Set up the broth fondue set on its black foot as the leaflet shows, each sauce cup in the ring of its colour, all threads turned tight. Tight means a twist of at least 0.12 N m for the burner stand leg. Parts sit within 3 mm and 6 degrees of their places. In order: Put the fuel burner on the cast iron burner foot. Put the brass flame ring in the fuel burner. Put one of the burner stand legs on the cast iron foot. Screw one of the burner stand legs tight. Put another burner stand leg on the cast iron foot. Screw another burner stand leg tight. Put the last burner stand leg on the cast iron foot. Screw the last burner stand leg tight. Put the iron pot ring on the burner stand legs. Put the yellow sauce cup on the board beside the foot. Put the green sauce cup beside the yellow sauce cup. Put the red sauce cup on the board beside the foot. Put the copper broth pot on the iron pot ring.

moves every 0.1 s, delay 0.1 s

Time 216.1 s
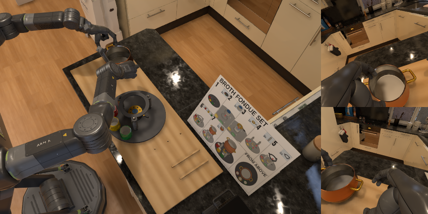C557 R453731455474588539584500554064t515507624i524586626m506586625r490541566l479539560e442675347 L429729495519595477422501437064t515492624i524414626m506414626r490459566l479461560e323690480

R498505535500498499500 L497507528
R499502522 L498512513502503501500
R500500508 L499510501
hold
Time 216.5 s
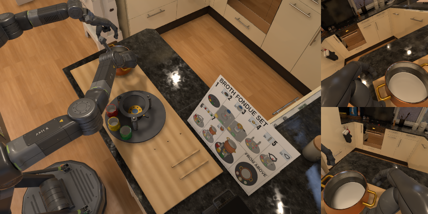C557 R452733469474589538583500556064t515507624i524586626m506586625r490541566l479539560e435679358 L428733506515596478417500444064t515492624i524414626m506414626r490459566l479461560e326691479

hold
R500499498500500500500
R500499499
hold
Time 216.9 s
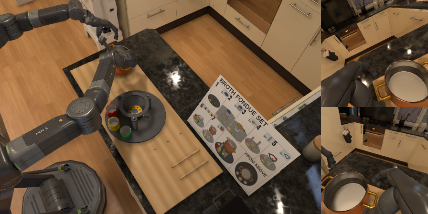C557 R453733469474589538583500556064t515507624i524586626m506586625r490541566l479539560e434679358 L428733506515597479417500444064t515492624i524414626m506414626r490459566l479461560e326691479

hold
hold
hold
R500498497 L500498497
R500498496 L500498496
